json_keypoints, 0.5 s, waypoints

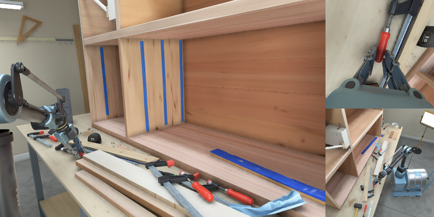R 778 370 -5, 43 0 -90, 90 -2 43, 25. Camera 31 -602 436, 84 51 -20, 51 -86 -4
{"arm": {"points": [725.4, 370.0, 102.8, 757.2, 370.2, -15.1, 797.8, 369.1, 4.5]}}

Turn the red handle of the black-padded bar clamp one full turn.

{"arm": {"points": [831.3, 368.6, 107.3, 776.3, 370.9, -0.8, 809.5, 369.7, -12.0]}}
